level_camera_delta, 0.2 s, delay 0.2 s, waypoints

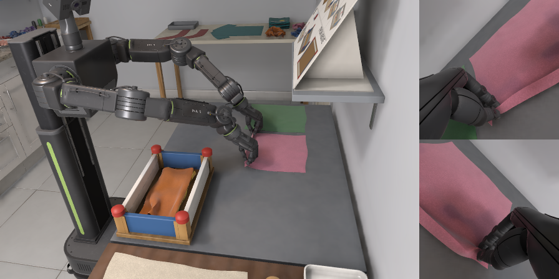R 93 693 982, 1 100 0, 98 -1 -20, 0, tips 12 28 105, 17 40 105, 5 41 105, -10 39 102, -24 40 92. L 133 693 1171, 1 100 0, -98 1 20, 0, tips 12 -32 105, 19 -41 105, 5 -44 106, -10 -39 102, -24 -40 92. Base. Camera 713, -4 52 85, 100 7 0

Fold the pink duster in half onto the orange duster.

R495470500499501498500t504531485i498485492m499491495r500500500l500501500 L495465500500500498500t505469484i496517492m499511494r500500499l500499500 B500501500
